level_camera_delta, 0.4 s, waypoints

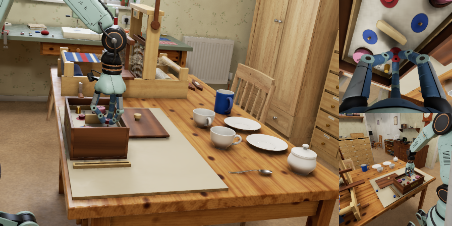R -144 425 1152, -1 100 0, 92 1 39, 15, tips 0 -14 145, 14 8 145, -14 8 145. Base. Camera 524, 4 31 95, 99 -12 0

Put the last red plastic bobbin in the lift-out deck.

R500510499500499501486t500515491i478489486m520490487 B500500500
